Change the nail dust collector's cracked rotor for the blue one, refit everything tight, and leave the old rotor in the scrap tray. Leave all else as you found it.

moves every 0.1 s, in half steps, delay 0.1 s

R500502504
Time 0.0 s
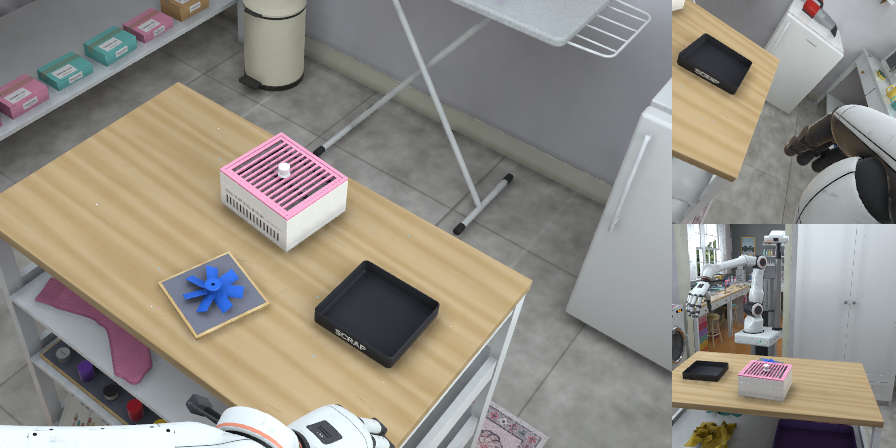C546 R506778394500600501573500568136t521485675i530648677m506649678r482650673l460647646e386701348

hold
Ri501500500m501500500r500485502l500497502
Ri503500500m502500500r501441491l502469509
Ri503500500m503500500r502416458l509424494
Rr503430424l510414454
Rr501468434l506445436
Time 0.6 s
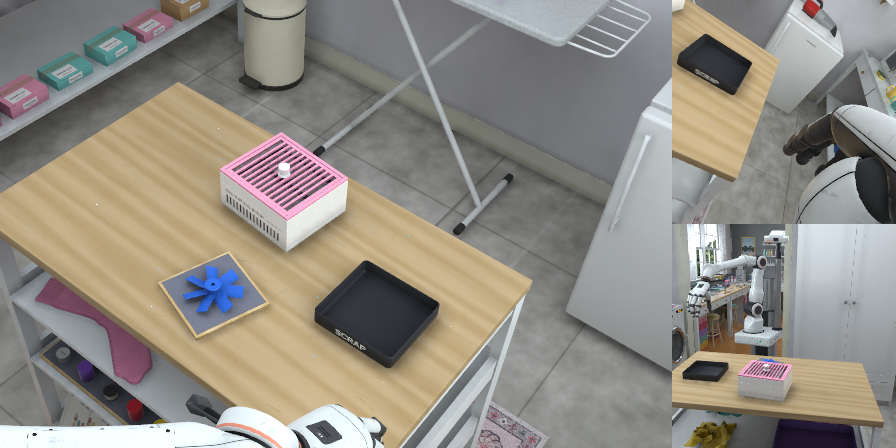C546 R506778394500600501573500568136t521485675i533648677m508649678r484573646l466588650e386701348

Rr501494466l501486452
Ri501500500r501500492l500501478
Rr501500498l501500494
Rr501501498l501500497 B502503500
Rl501501498 B506509500
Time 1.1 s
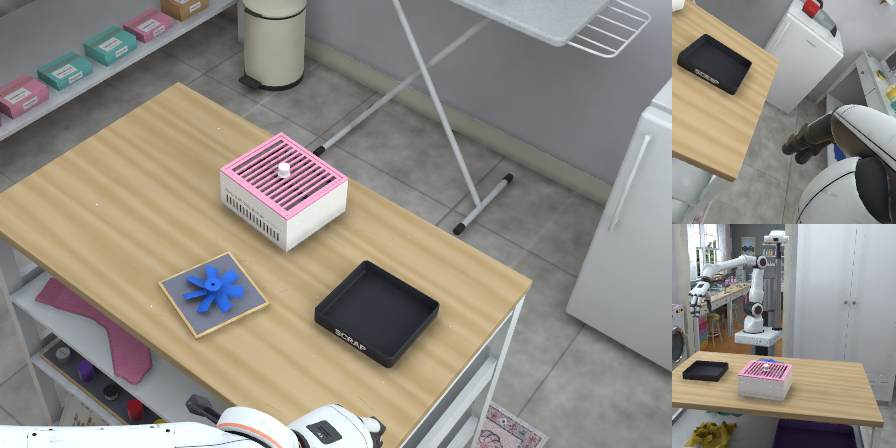C546 R506778394500600501573500568136t521484675i534648677m509649678r486556595l469554587e386701349

Rl501501498 B512518500
B517527500
Rl500500499 B522535500
B527542500
B531548501
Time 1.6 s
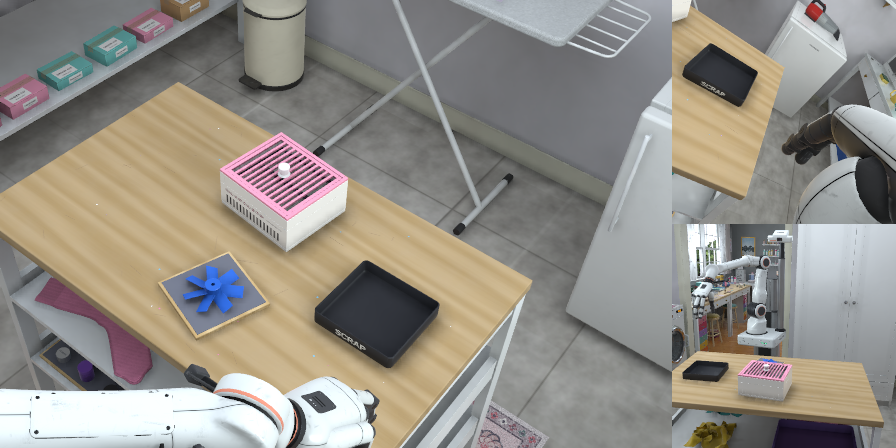C546 R503778407500600501573500568136t521484675i534648677m509649678r486557594l470555585e383701361

B536553502
B536554500
B535554499
B535555500
B533553500
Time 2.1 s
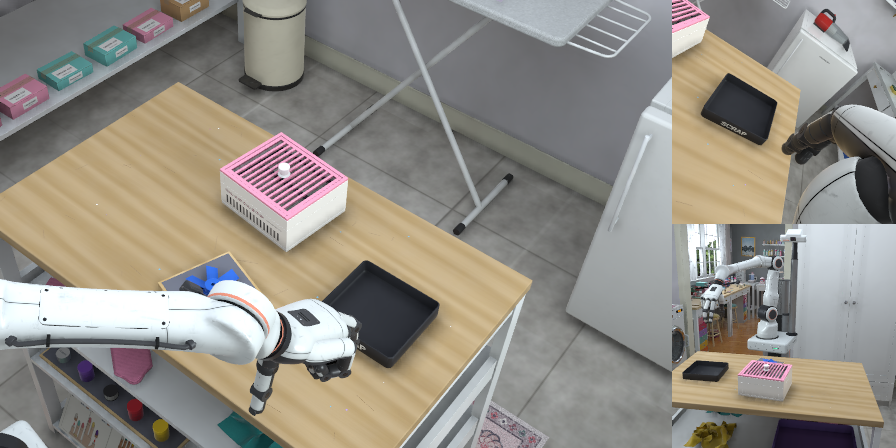C546 R497778441500600501573500568136t521484675i534648677m509649678r486557594l470555585e377701395

B531549500
B528545500
B524538500
B520531500
B515523500
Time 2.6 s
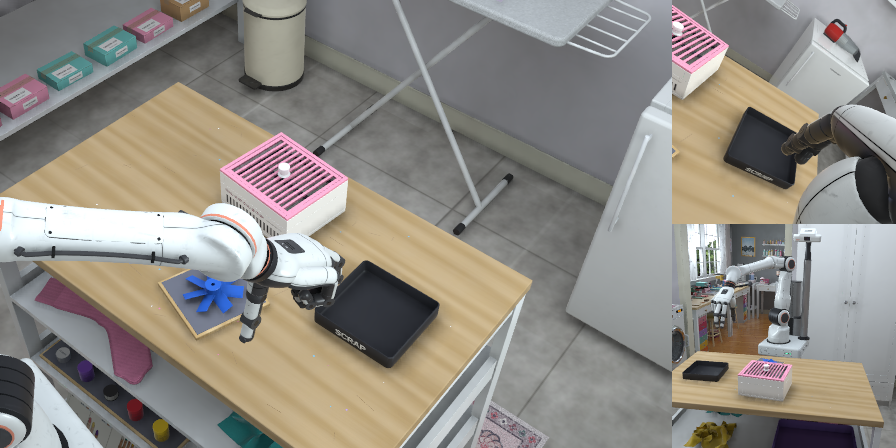C546 R491778474500600500573500568136t521484675i534648677m509649678r486557594l470555585e370701429

B509514500
hold
hold
R500502496
hold
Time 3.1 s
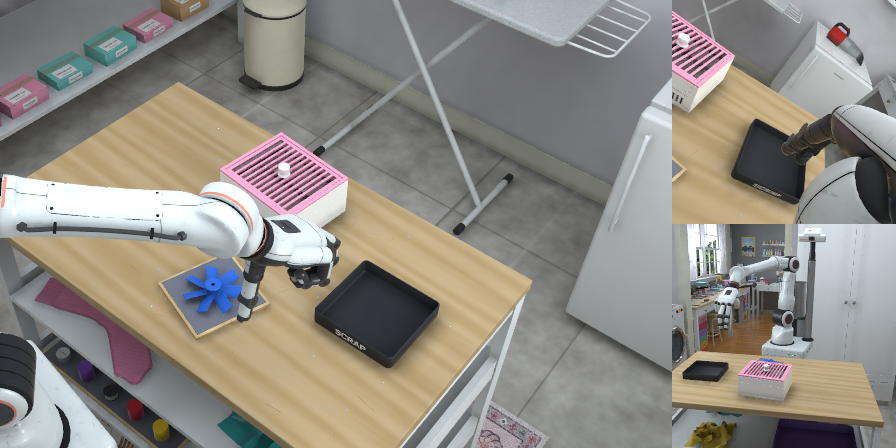C546 R490778480500600501573500569136t521484675i534648677m509649678r486557594l470555585e369701433

hold
hold
R500502514t500503501i500494501m500497500
R498504532t500509501i500488501m500491500
R498506550t500512501i500486500m500488500
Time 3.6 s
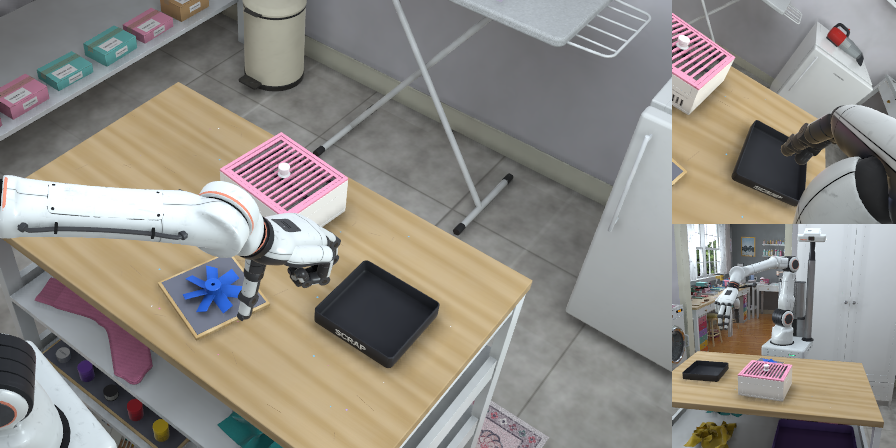C546 R490778483499600501573500568134t521488676i534641678m509645678r486557594l470555585e370701433

R498506564500498500500t500511500i500489500m500488500
R495506582t500511500i500489500m500488500
R495508592502498498500t500513500i500487500m500488500
R495508598502498498500t500514500i500488500m500488500
R495508602502498498500t500512500i500488500m500488500
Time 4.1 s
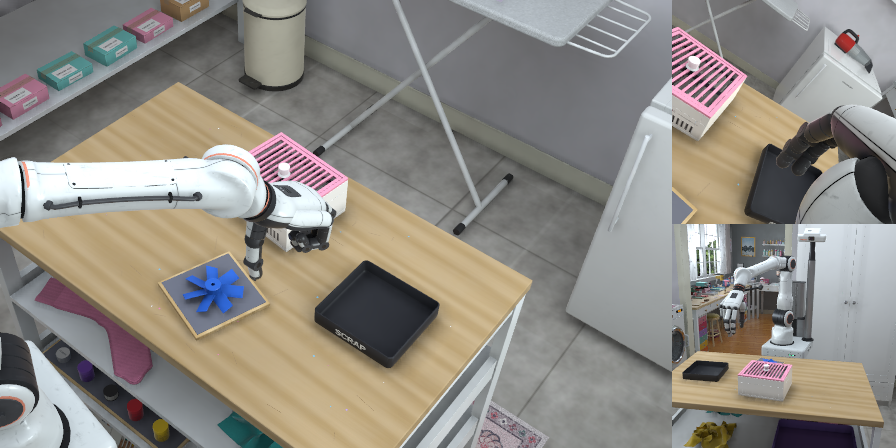C546 R489780503499600500572501569097t521506677i534622678m509627678r486557594l470555585e376700433

R495506604502498498500t500511500i500488500m500488500
R495506602t500510500i500488500m500488500
R495508602504498498500t500510500i500489500m500488500
R495508602t500510500i500495500m500488500
R495508602502498500500t500509500i500496500m500495500
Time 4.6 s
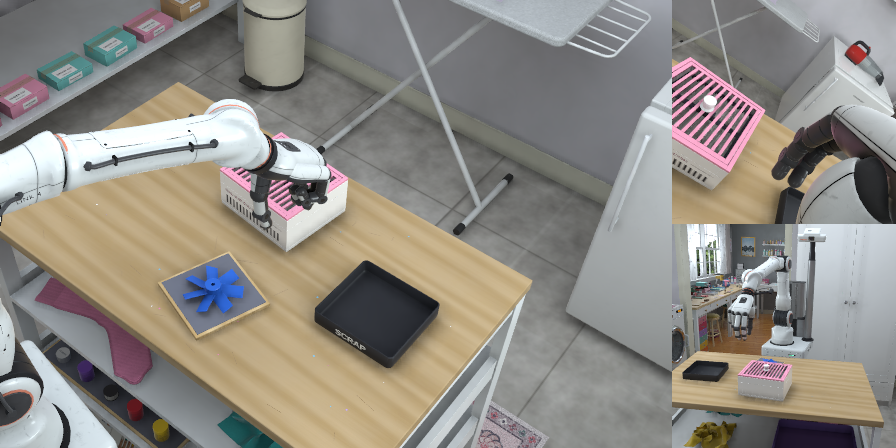C546 R488782534500600499571501571059t521525677i534604678m509606678r486557594l470555585e390701442

R495506604502498500500t500502500m500496500
R495508602504498498500t500503500
R495506600504498498500i500498500m500497500
R495508596t500509498i499495499m500495498r499500497l501501497
R495510594504498498500t500501500i500499500m500499500r499500500l501500500
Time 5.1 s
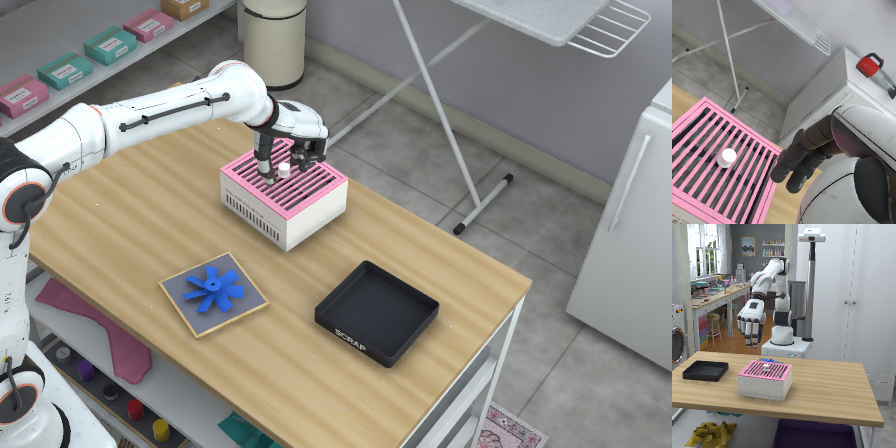C546 R487783562499600499570501572047t521532676i534600678m509600678r486557593l470555584e401705458

R495514584i500502500m500502500r500500501
R496516572502498498500
R498524556502498500500
R500530538
R500528520
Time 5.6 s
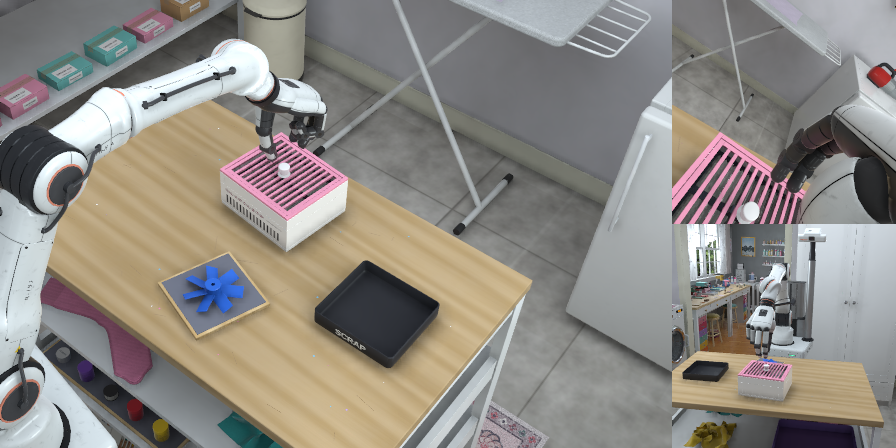C546 R486789581499600498569502573050t521531677i534602678m509602678r486557594l470555585e408711471

R500522506
R500512498
hold
hold
hold
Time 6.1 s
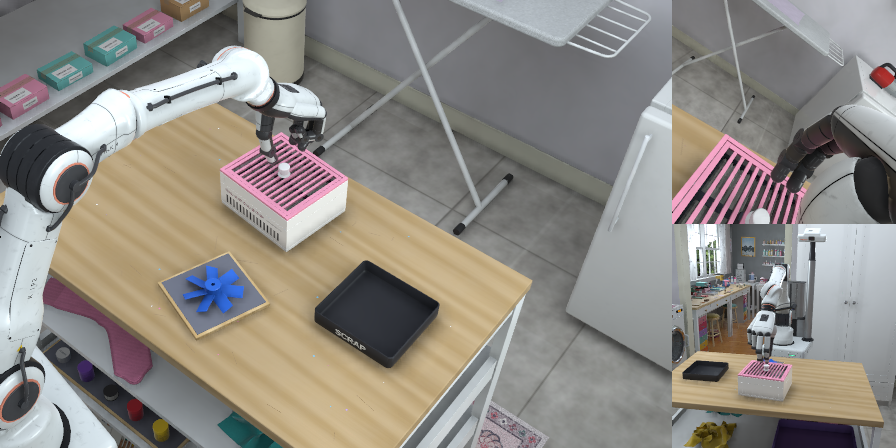C546 R486792582500600500569501573050t521531677i534602678m509602678r486557594l470555585e408712472

R500502498
R500502496
R500504496
R500502496
hold
hold
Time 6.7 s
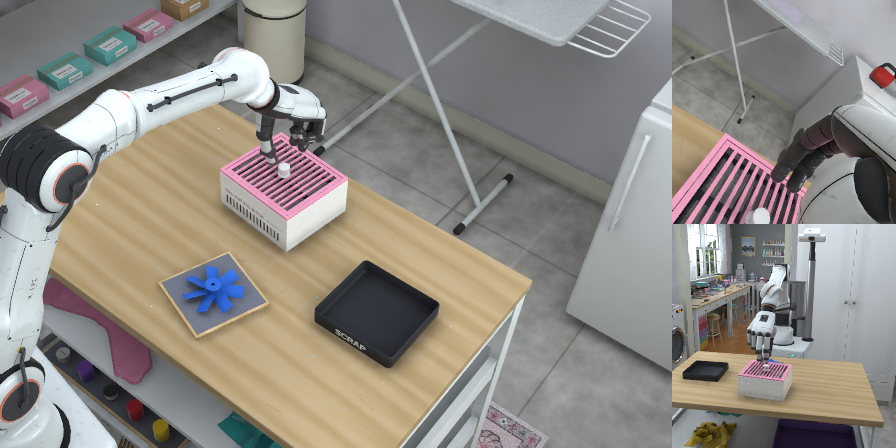C546 R486792582500600500569501573050t521531677i534602678m509602678r486557594l470555585e408712472

R500502496
R500506496
R500510496
R500512496
R500512496502498498500
R500512498
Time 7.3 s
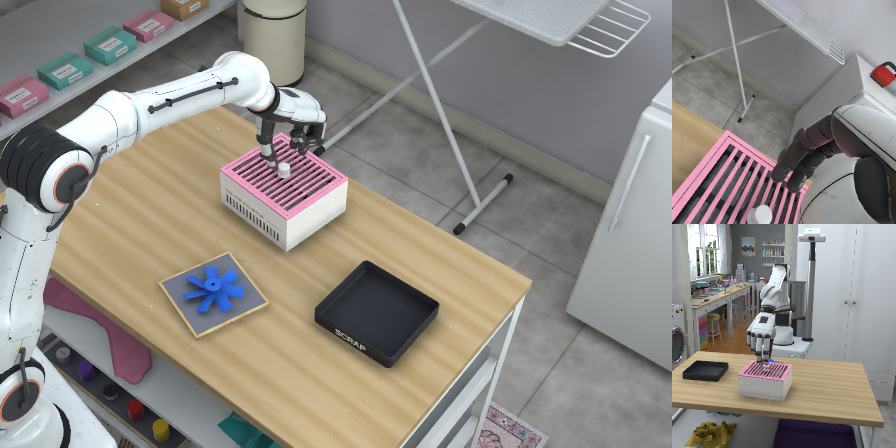C546 R486795582500600500568500573050t521531677i534602678m509602678r486557594l470555585e408712471

R500512496
R500512496
R500510496
R500510498
R500512498
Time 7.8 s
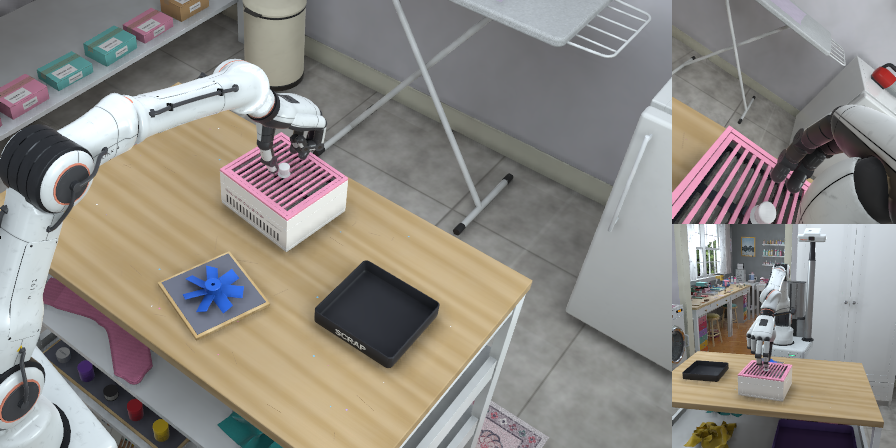C546 R486797582500600500568499573050t521531677i534602678m509602678r486557594l470555585e408712471

R500512496
R498512496
R498512498
R500512498
R500510498
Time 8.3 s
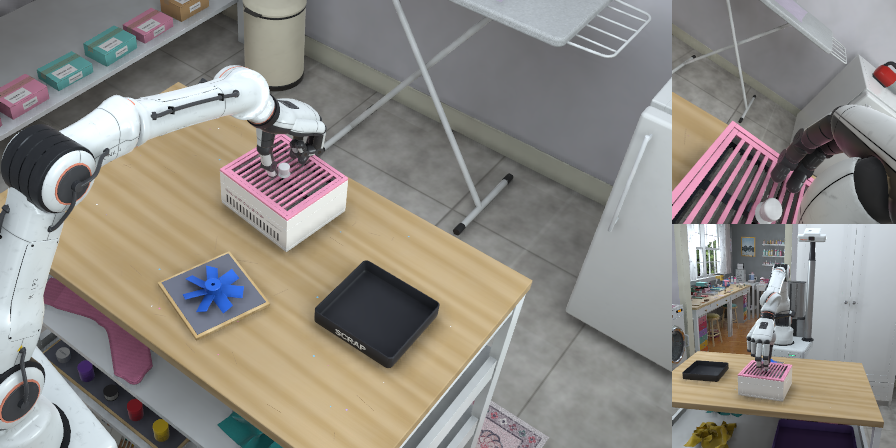C546 R486801581500600500568500573050t521531677i534602678m509602678r486557594l470555585e409712472

R500510498
R498508498
R500508498
R500508498
R500508496
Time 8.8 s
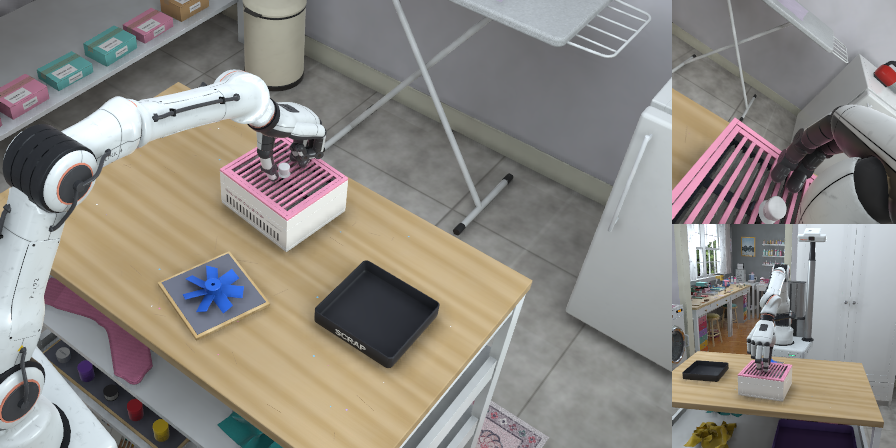C546 R486803582500600500568499573050t521531677i534602678m509602678r486557594l470555585e409712473

R498508496
R500500498
R500500498
hold
hold
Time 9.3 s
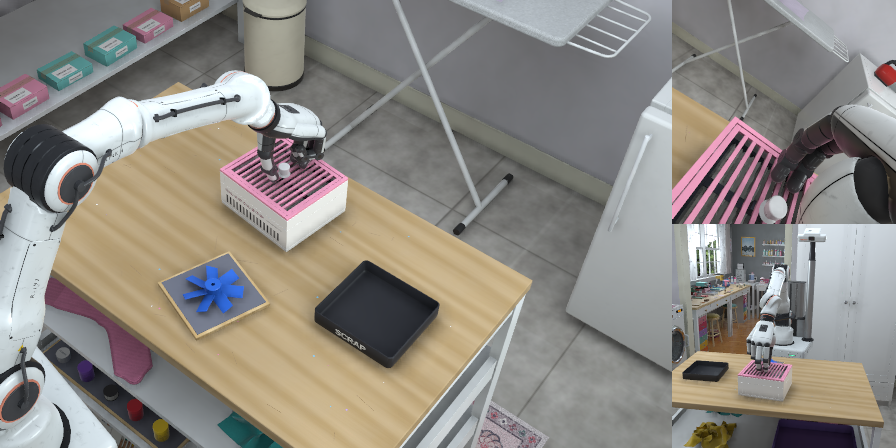C546 R486803582500600500568500573050t521531677i534602678m509602678r486557594l470555585e409713473

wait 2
R498498496t500504500i500497500m500497500
R496496496t500505500i500496500m500496500
R494498496t500505500i500496500m500496500
Rt500504500i500496500m500496500
Rt500504500i500496500m500496500
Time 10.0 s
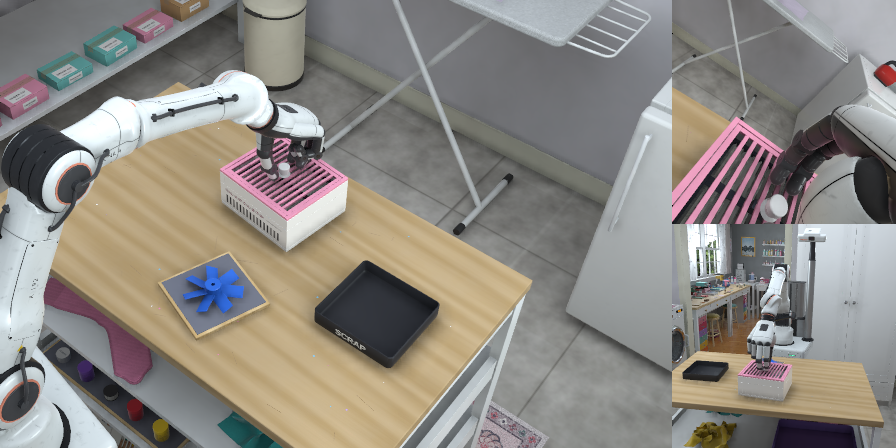C546 R486803581500600500568499573040t522537677i534597678m509598678r486557594l470555585e408712472

Rt500504500i500496500m500496500
Rt500504500i500496500m500496500
Rt500504500i500496500m500496500
Rt500504500i500495500m500496500
Rt500504500i500495500m500496500
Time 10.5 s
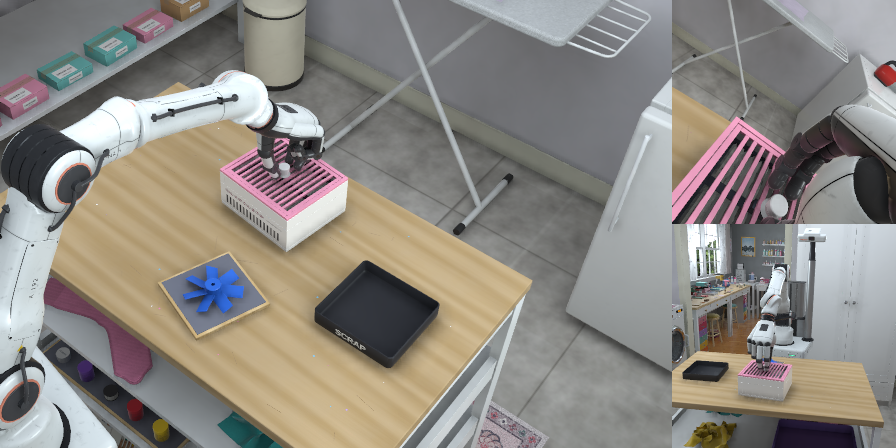C546 R486803581500600500568499573027t522543677i534591678m508591678r486557594l470555585e408712472

Rt499504500i500495500m500496500
Rt499504500i500495500m500496500
Rt500499500i500495500m500496500
Ri500495500m500496500
Ri500498500m500496500
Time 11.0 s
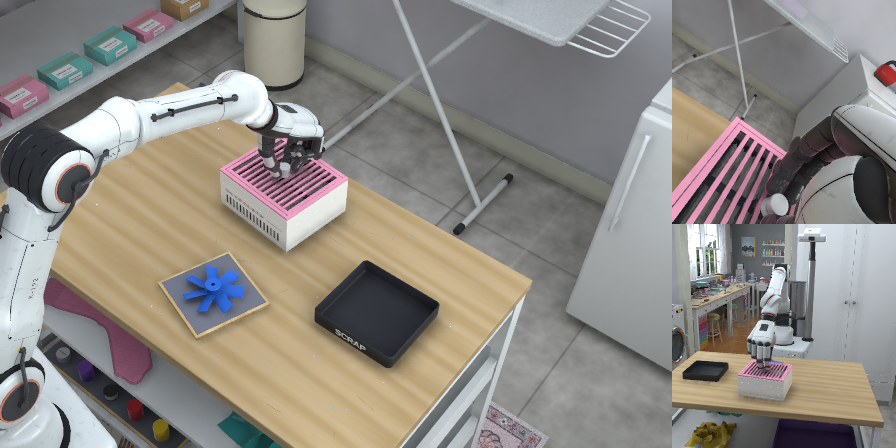C546 R486803581500600500568499573019t521544677i534583678m508585678r486557594l470555585e408712472

Ri500501500m500496500
Ri500501500m500496500
Rm500495500
Rt500506499i500497499m500499499l500500499
Rt500511497i499495498m500498498r500500496l500501497
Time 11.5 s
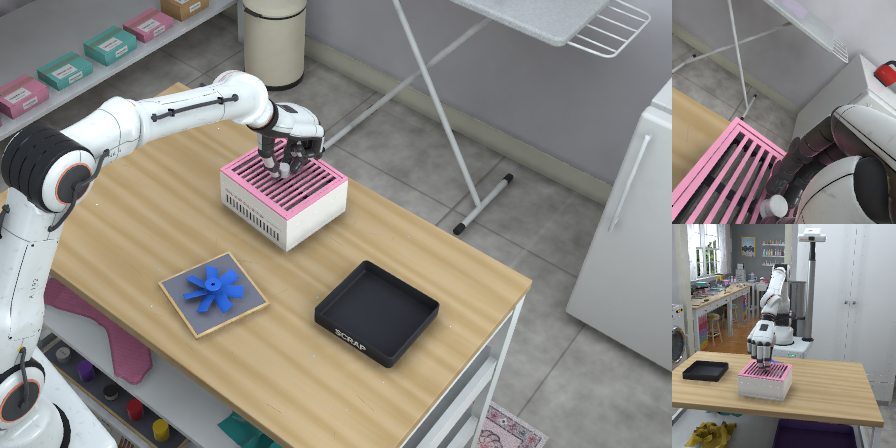C546 R486803581500600500568499573018t522543677i534584678m508580678r486557594l470555585e408712472

R498500496l501500496
R498498496t500510497i499495498m500496498r500500496l501501496
Rt501511497i499494498m500495498r500500496l501501496
Rt501512497i499493498r500500496l501501496
Rr500501496
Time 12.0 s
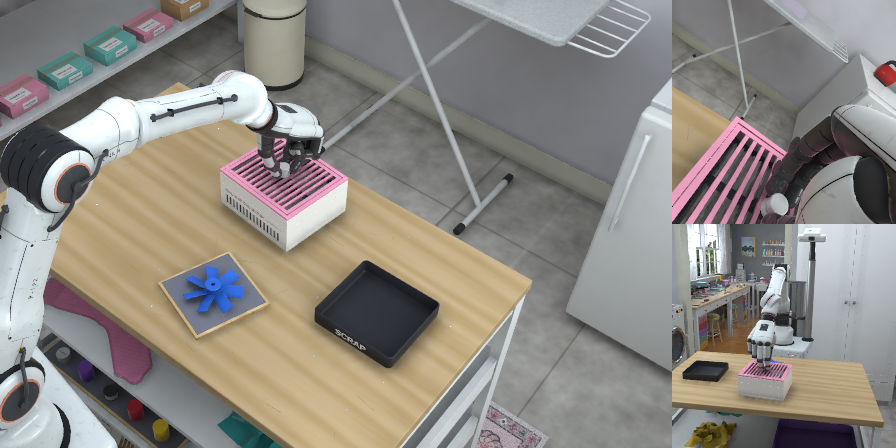C546 R485803581500600500568499573015t522546676i534583678m509581677r486557588l470556579e408712472

Rr499501496l500501497
R500494498r499501496l500501497
R498482498
R496466498r500501497l500501497
R492454502
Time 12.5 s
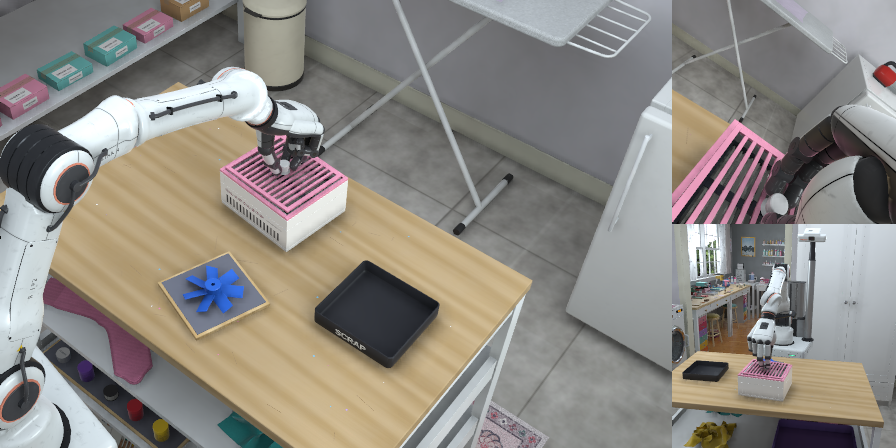C546 R485799581500600500568499573015t521546676i534583678m509581677r486558582l470558574e408711471

R480452510t501513496i498492498m500494497r500502498l500501498
R464462520t501515496m500493497l500501499
R448476532t502517495i498491497m499492496r499502499
R432488544r499502499
R420498547
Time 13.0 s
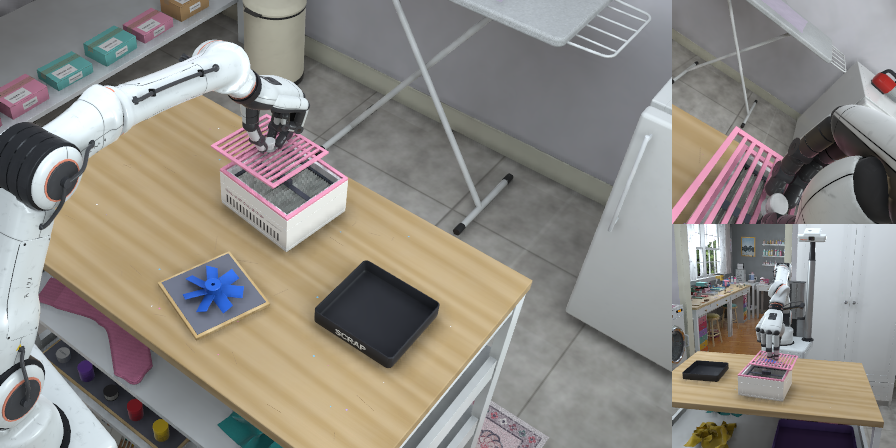C546 R476790587501600501568499573014t522546676i534582678m508581677r486560580l469559572e405710471

R414502551i498491497m500493497
R414500551
R412502553
R414512551
R420526547
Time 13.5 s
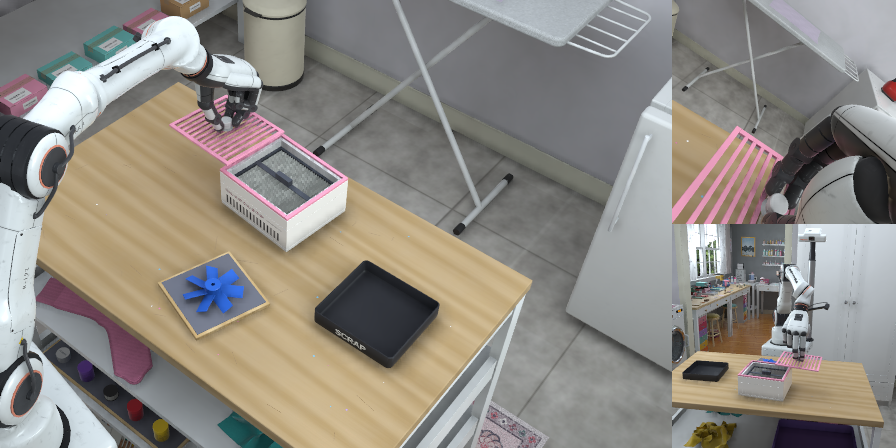C546 R452791602501600500568500573014t522546676i534582678m508581677r485561580l469560572e398712477

R430546542
R446562532
R462576522
R478582512
R490582502
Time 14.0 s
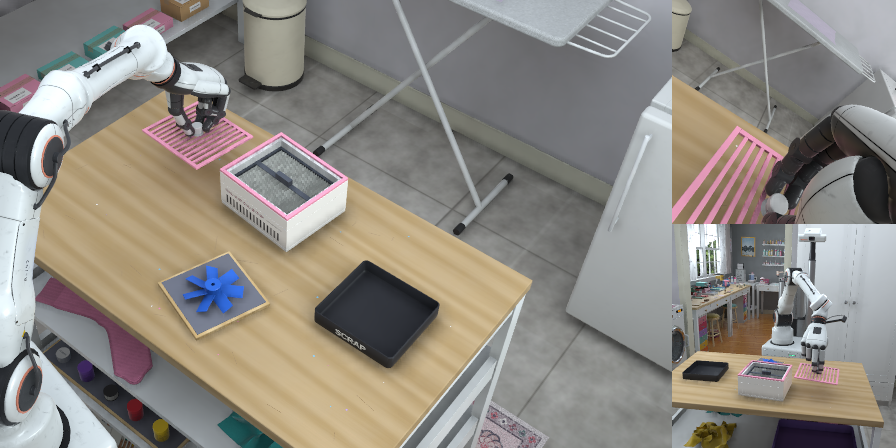C546 R436809612501600499568500573014t522546676i534582678m508580677r485561580l469560572e395718488

R498572498
R500560496
R500548496
R500536496
R500524498
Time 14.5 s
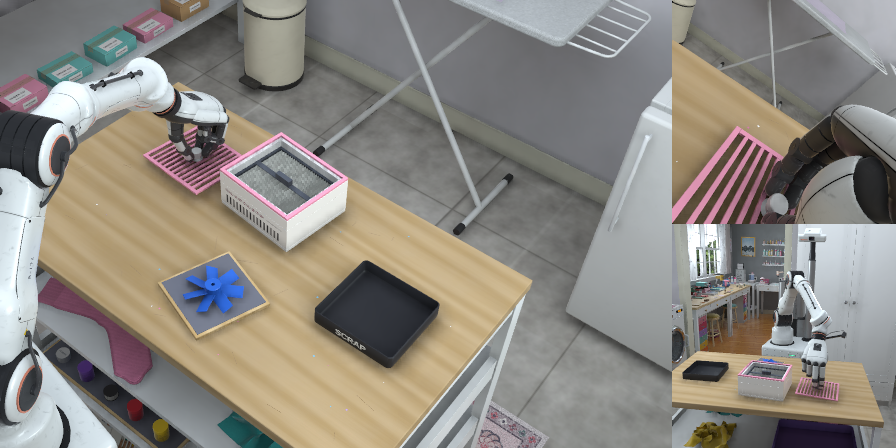C546 R436824612500600500568500573014t522546676i534582678m508580677r485561580l469560572e395720491

R500514498t501508498i499495499m500497499
Rt500501500i500500501m500499500
R500498496t500499500i500501500m500501500
Rt500499500i500502500m500502500
Rt500498499i500502499m500502499
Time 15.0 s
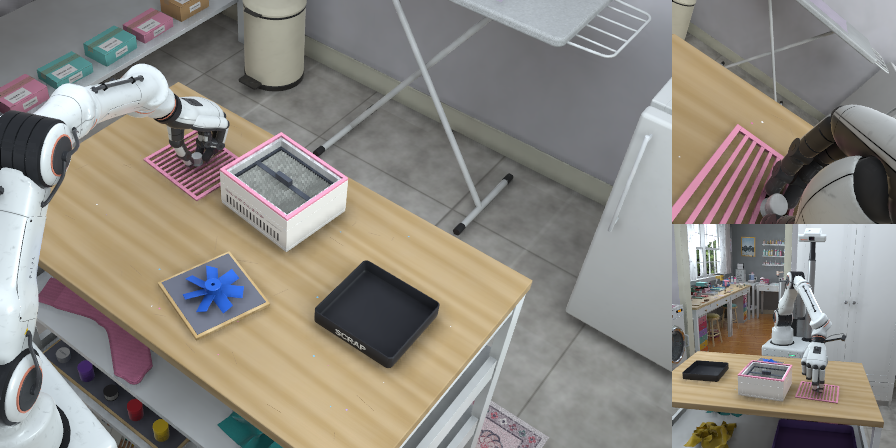C546 R436826612501600500568500573017t522544677i534584679m508582677r485561580l469560572e395721492

R500500498t500498499i500503499m500503499
Rt500492500i500510499m500511500r500497504l501498504
Rt500493501i500509500r501496505l500498504
Rt500497501m500508501r500498509l501497508
Rr500499506l500499505
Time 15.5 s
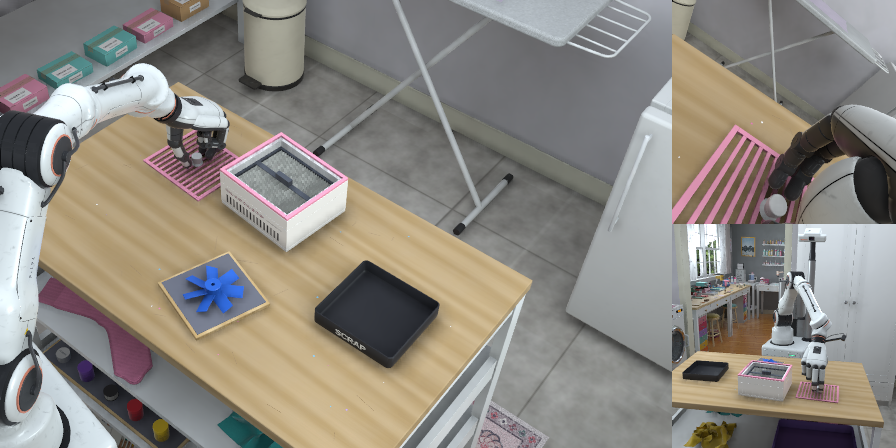C546 R436826612501600500568500573035t521537676i534594678m508593677r486558584l469557576e396721492

R500492498l501500505
R500478496r500500503l501500502
R500458496t500502500r500500505l501499504
R502444496t500507499i500498500m500498500r500500503l501499502
R508430492t500503500m500499500r500500503l500499502
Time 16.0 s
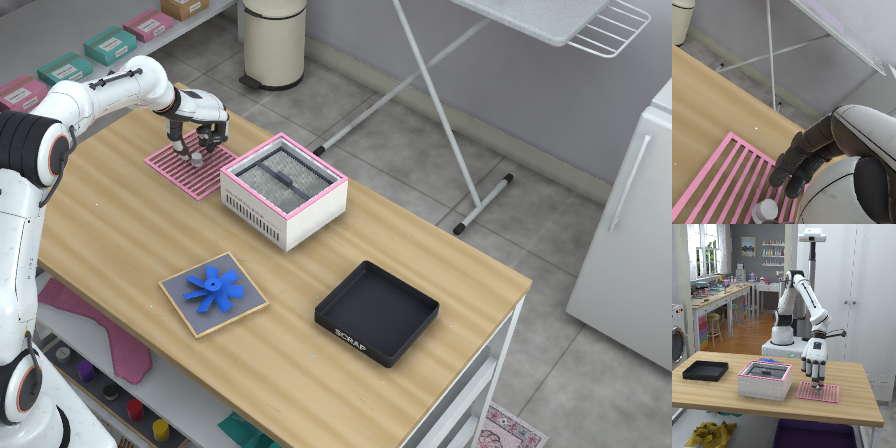C546 R436820612501600500568499573034t522539677i534594678m508594678r486557592l470556583e395720490

R518416486t500504499r500500501
R532414478t501509498i499495499m500496499r500500497l500500498
R546420468t500501500i500499500m501500500r500500501l501500500
R558436458t500505499i500497499m500497499r500500498l501501499
R572450450t499494502i500501501m500500501r500500502l501500502
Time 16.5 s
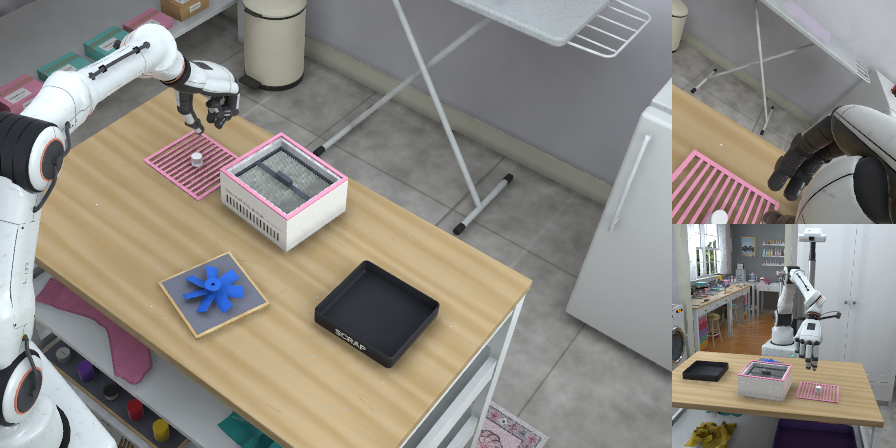C546 R446796606501600500568499573023t522547676i533590677m509591677r486557593l470555584e397713481

R580470447t499495501l500500501
R584484443
R584494443t500498500
R584498443
R576502446
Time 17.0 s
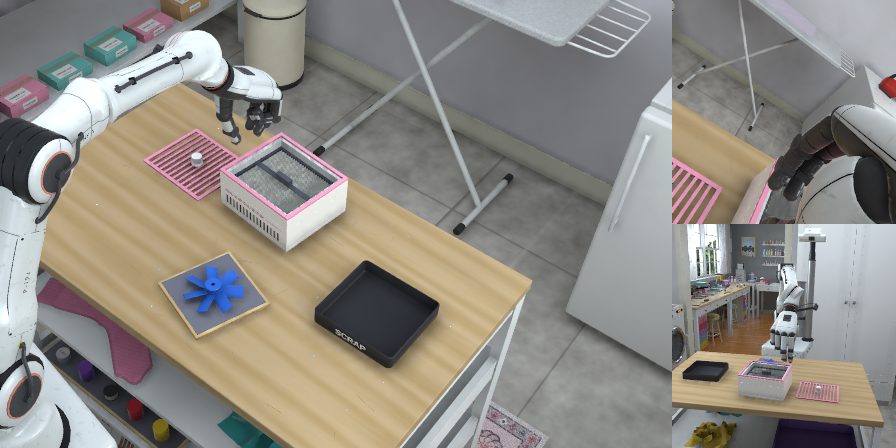C546 R467792593500600500568500574028t521542677i533591678m509591678r486557594l470555585e401711474

R568504452
R556506460
R546510466
R534512476
R522516484
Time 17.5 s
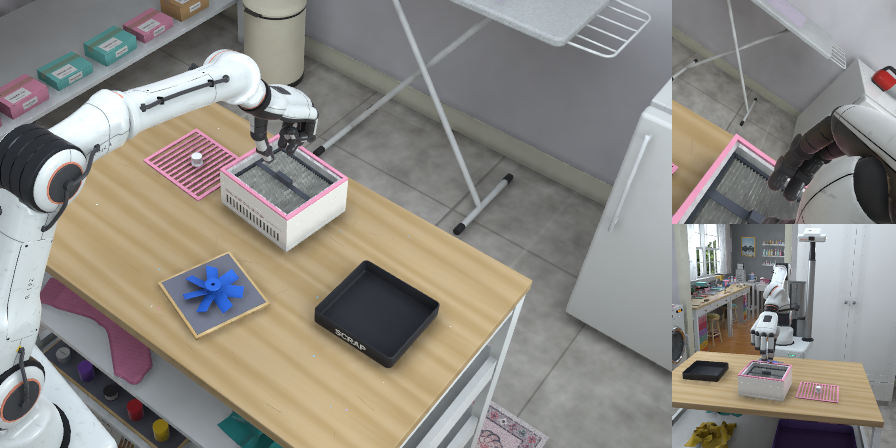C546 R484794582500600501568500574028t521542677i533591678m509591678r486557594l470555585e407711470

R510514490
hold
hold
hold
R500502498
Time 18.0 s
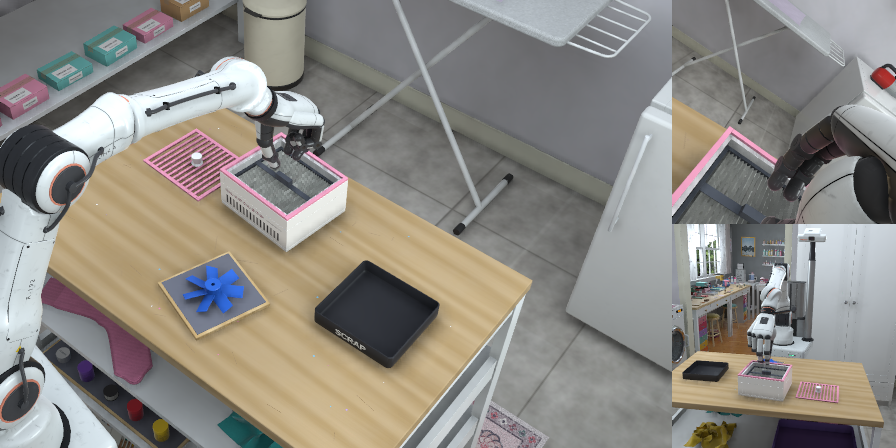C546 R485795581500600500568499573028t521542677i533591678m509591678r486557594l470555585e407711470

hold
hold
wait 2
R500514498
R500528498
R500540498500502502500
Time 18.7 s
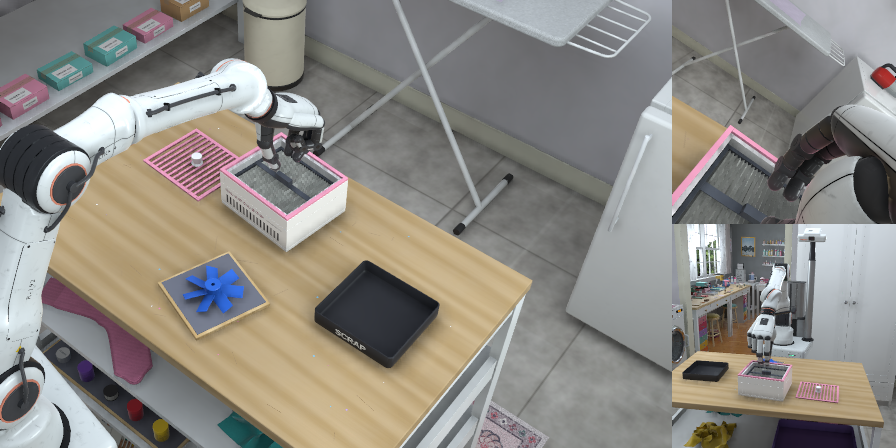C546 R485798581500600500568500573028t521542677i533591678m509591678r486557594l470555585e407711471

R500540498
R500538498500500500500
R500530498t500503500i500496500m500497500
R500522498t500505500i500494500m500495500
R500516498t500505500i500494500m500495500
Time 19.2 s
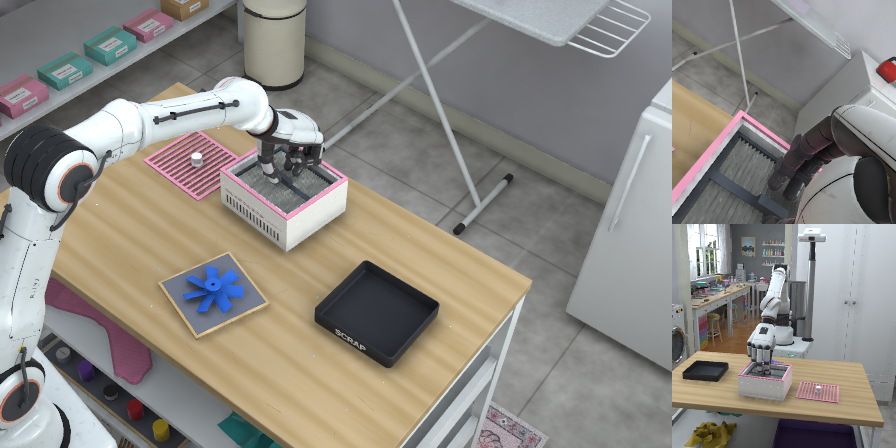C546 R485808581500600500568500573022t521544677i533587678m509588678r486557594l470555585e409713473

R498508498t500505500i500494500m500495500
Rt500504500i500494500m500495500
Rt500504500i500493500m500495500
Rt500504500i500493499m500495500
Rt500505500i500499499m500494500
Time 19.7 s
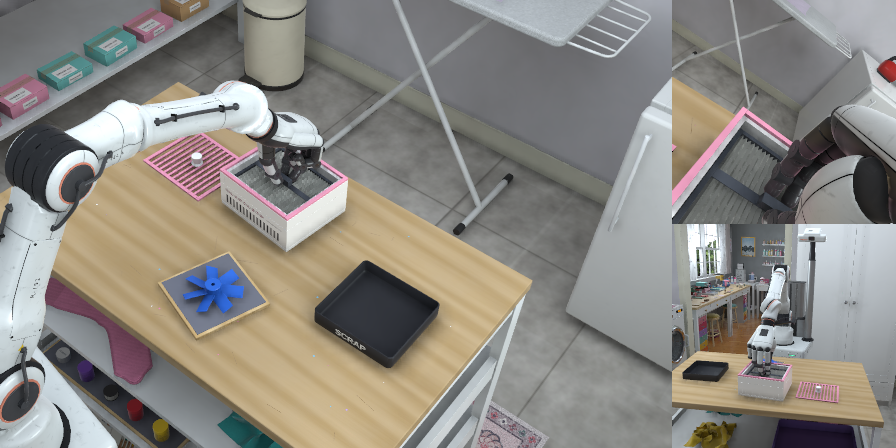C546 R485808581500600500568500573010t521550677i534580679m509581678r486557594l470555585e409713473

R500502496t500504499i499495498m500498499
Rt501511496i498492497m500496497r500500497l501501497
Rt501517493i498488496m499493495r500500496l501501496
R498500496t502518493i498488496m499491495r500500496
R498488496i498488496r500500496l501501496
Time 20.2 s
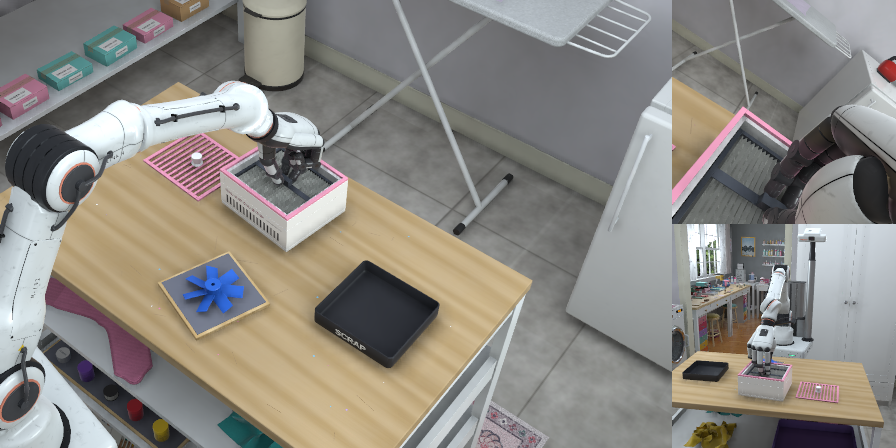C546 R485809581500600500568500573007t522552676i534580678m509580678r486557590l470556581e409713473

R500474498r500500496
R500458498m500492497r500501496l500501497
R498444494t501518494r500501496l500501497
R500436486
R500436474r500501496l500501497
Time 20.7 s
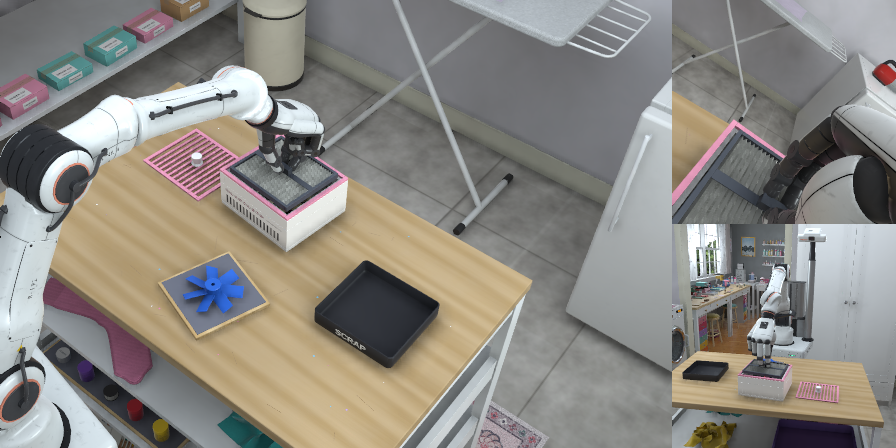C546 R485797580500600500569500573007t521551676i534578678m509580678r486558584l470558576e407711470

R502452456
R502468436t502518494m499492496r499501497l500501497
R505486414
R505496402r499502498
R505500396
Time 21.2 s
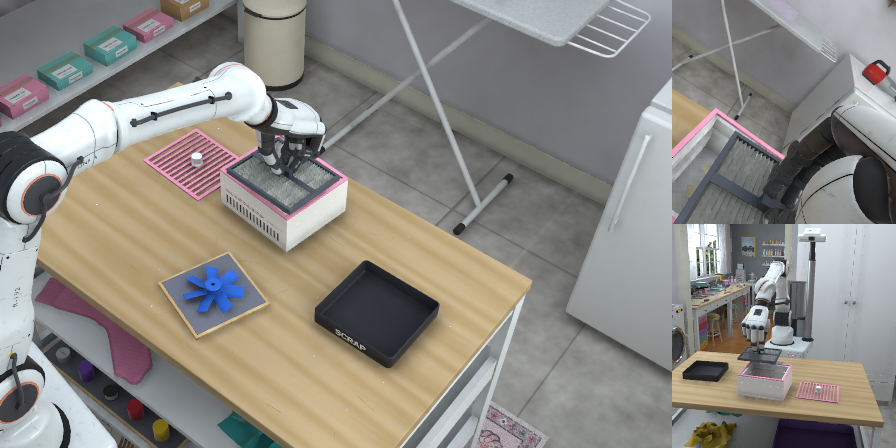C546 R486789564500600501568499573007t521551676i534578678m509580678r486559580l469559573e402706460

R505502392
R505502394
R503502394
R503500394
R505500392496500502500
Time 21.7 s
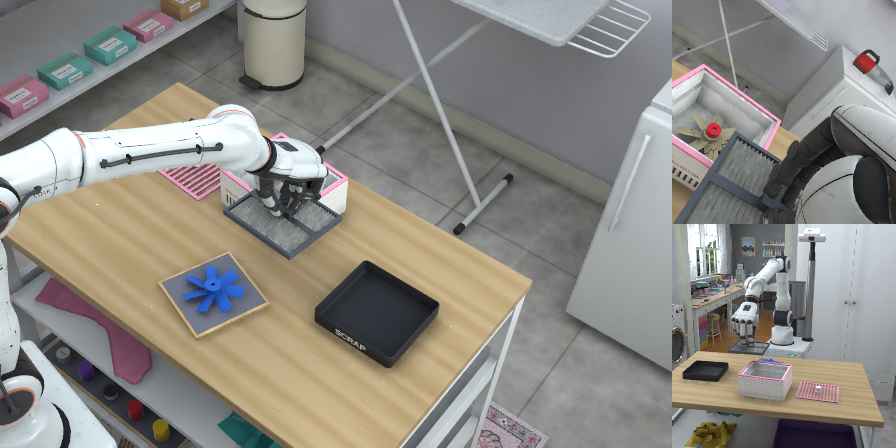C546 R487789535500600501568499573007t521551676i534578678m509580678r486560580l469559572e392701444

R505502394
R505502394
R505502394
R505506394t503519494r500501499
R505520398
